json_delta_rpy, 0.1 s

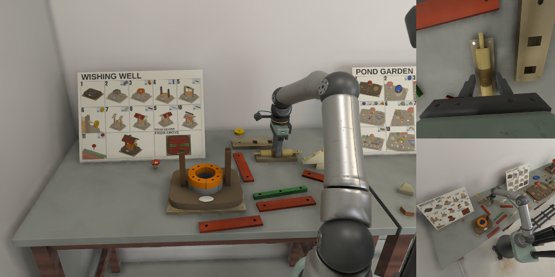R 337 -543 940, 0 0 -100, 48 -88 0, 46. Camera 71 585 1611, 40 -78 -48, -89 -45 -1

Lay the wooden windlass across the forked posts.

{"arm": {"position": {"x": -0.1, "y": 0.0, "z": -3.5}}}
